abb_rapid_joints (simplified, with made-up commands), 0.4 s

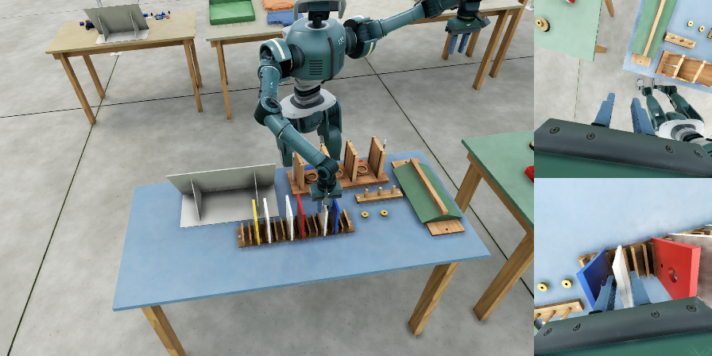R joints 84 34 -111 58 -81 68 42, 578 -298 130, -1 0 -100, -34 -94 0, 26. L joints 133 59 -103 84 -70 116 9, 432 380 529, 0 0 -100, -30 -95 -1, 30. Torso joints 489. Base. Camera 1333 -864 1203, -66 29 -69, 45 89 -5
T_ROB_R: MoveAbsJ [84.4,34.1,-110.9,57.8,-80.7,67.6,42.4], v10, fine, tool0;
T_ROB_R: g_MoveTo 25.5;
T_ROB_L: MoveAbsJ [132.9,58.6,-103.5,83.6,-70.4,115.5,9.2], v10, fine, tool0;
T_ROB_L: g_MoveTo 29.5;
Set_torso [488.8];
Set_base [0.0,0.0,0.0];

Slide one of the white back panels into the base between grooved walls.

T_ROB_R: MoveAbsJ [83.8,33.8,-110.9,57.5,-80.9,67.0,42.4], v20, fine, tool0;
Set_base [0.2,-0.1,0.0];
